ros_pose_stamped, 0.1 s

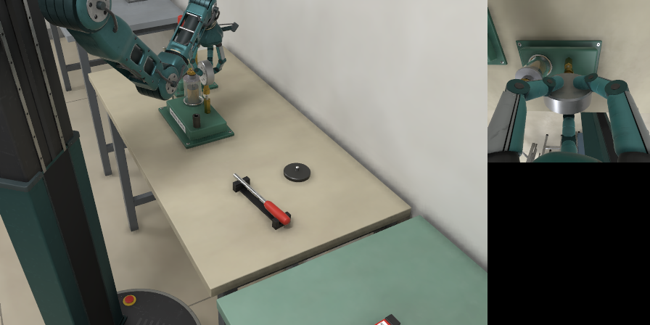R 163 519 208, 0 3 -100, 20 -98 -3, 25, tips 0 -17 150, 14 8 149, -26 15 153. Base. Camera 607 -807 896, -19 77 -60, 97 24 0
pose: {position: {x: 0.1631, y: 0.5194, z: 0.2077}, orientation: {x: -0.995, y: -0.098, z: 0.000, w: 0.016}}
gripper: {position: 0.0255}
thumb: {thumb_x: 0.0000, thumb_y: -0.0171, thumb_z: 0.1496}
index: {index_x: 0.0141, index_y: 0.0081, index_z: 0.1492}
middle: {middle_x: -0.0258, middle_y: 0.0149, middle_z: 0.1531}
base: {forward: 0.0000, left: 0.0000, turn_left: 0.000}

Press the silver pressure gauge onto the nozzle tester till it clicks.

pose: {position: {x: 0.1623, y: 0.5202, z: 0.2056}, orientation: {x: -0.995, y: -0.099, z: 0.000, w: 0.016}}
gripper: {position: 0.0101}
thumb: {thumb_x: 0.0000, thumb_y: -0.0158, thumb_z: 0.1494}
index: {index_x: 0.0109, index_y: 0.0060, index_z: 0.1480}
middle: {middle_x: -0.0117, middle_y: 0.0069, middle_z: 0.1471}
base: {forward: 0.0001, left: 0.0000, turn_left: 0.000}
